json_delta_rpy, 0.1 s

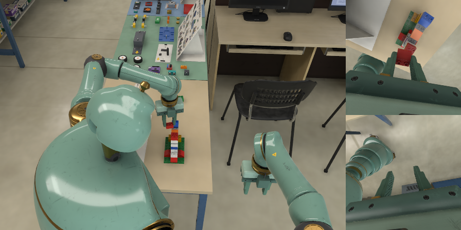R 424 -144 346, 0 -1 -100, 84 -54 1, 47. L 392 348 225, -1 1 -100, 95 -30 -1, 31. Base. Camera -77 -487 1213, 36 62 -70, 87 -50 0

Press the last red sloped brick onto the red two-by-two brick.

{"left": {"position": {"x": 3.0, "y": -2.5, "z": -13.3}, "rotation": {"roll": -0.2, "pitch": -0.3, "yaw": -4.1}, "grip": 0.18}}
